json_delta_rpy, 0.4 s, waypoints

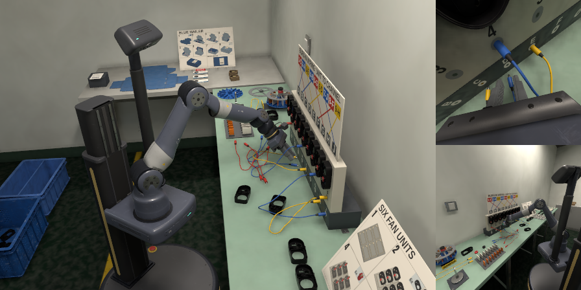R 456 487 51, 64 15 -75, 24 -97 0, 23. Base. Camera 1049 -874 956, -51 70 -49, 83 56 -6

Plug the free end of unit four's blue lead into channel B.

{"arm": {"position": {"x": 5.6, "y": 0.4, "z": -35.6}, "rotation": {"roll": 0.1, "pitch": 0.0, "yaw": 0.0}}}
